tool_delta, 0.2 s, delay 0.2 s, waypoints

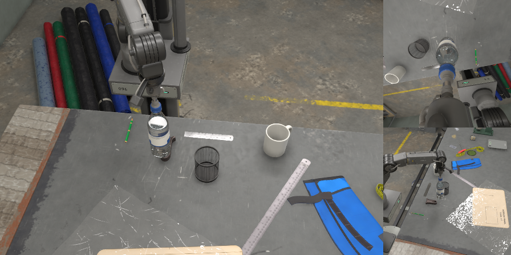R -115 788 753, 0 100 0, -99 0 13, 0. Base. Camera 1104, -1 76 65, 100 2 0

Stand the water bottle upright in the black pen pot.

R500397487500500500500 B500500500
